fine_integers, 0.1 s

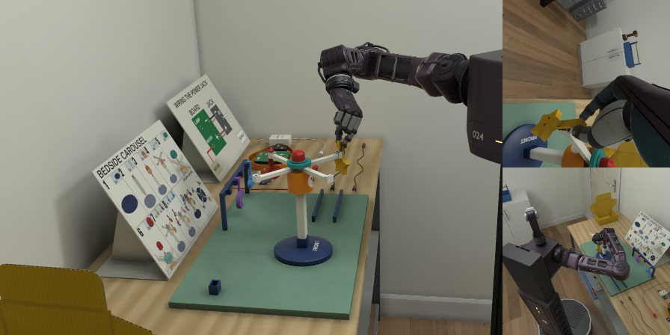R 364 -216 269, 42 3 -91, -7 100 0, 2, tips 13 30 104, 13 51 105, 6 37 57, -8 35 51, -18 34 46. Base. Camera 1169 1002 730, -40 -85 -34, -89 44 -7
36389,-21551,26884,-904,27064,237,168,1322,2986,10411,1298,5112,10519,582,3715,5660,-832,3516,5067,-1772,3362,4555,0,0,0

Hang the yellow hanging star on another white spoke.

36385,-21549,26807,-1035,26982,475,53,1367,3347,10312,1334,4691,10409,578,3720,5678,-840,3524,5084,-1744,3355,4545,2,3,1
